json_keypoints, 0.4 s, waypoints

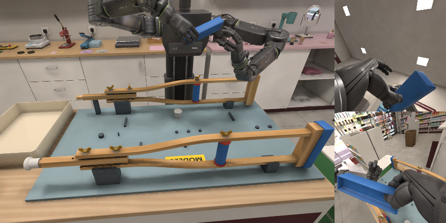R 468 -29 399, -50 59 -63, 85 46 -24, 9, tips 14 30 102, 18 53 106, 5 51 105, -10 49 101, -24 48 91. L 470 83 394, -39 -80 46, -72 -4 -69, 60, tips 12 -3 105, 20 -76 106, 5 -76 105, -8 -34 55, -18 -33 50. Base. Camera 1205 -183 551, -83 6 -55, 8 100 -1
{"right": {"points": [527.9, -99.4, 474.4, 455.2, -35.4, 402.1, 480.1, -21.8, 394.9], "thumb": [13.9, 29.8, 101.9], "index": [17.8, 52.5, 105.6], "middle": [4.6, 50.9, 104.6], "ring": [-10.3, 49.3, 101.1], "little": [-23.8, 47.8, 91.3]}, "left": {"points": [516.7, 178.4, 339.4, 440.6, 81.0, 366.7, 498.5, 84.1, 421.9], "thumb": [12.3, -3.0, 104.8], "index": [20.4, -75.9, 105.7], "middle": [5.1, -75.5, 105.4], "ring": [-8.3, -34.3, 54.8], "little": [-18.3, -32.7, 49.9]}, "base": [0.0, 0.0, 0.000]}

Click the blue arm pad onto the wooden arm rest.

{"right": {"points": [527.2, -99.4, 476.4, 458.2, -33.0, 403.4, 475.2, -23.7, 398.4], "thumb": [15.9, 65.8, 79.9], "index": [15.8, 19.5, 84.6], "middle": [4.6, 35.9, 96.6], "ring": [-9.9, 42.0, 97.7], "little": [-24.8, 46.8, 91.3]}, "left": {"points": [519.6, 156.4, 334.1, 438.1, 62.8, 358.9, 494.8, 63.1, 415.9], "thumb": [12.4, -3.4, 104.7], "index": [20.3, -76.0, 105.7], "middle": [5.1, -75.7, 105.5], "ring": [-8.3, -34.2, 54.3], "little": [-18.1, -32.7, 50.0]}, "base": [0.0, -0.1, 0.000]}
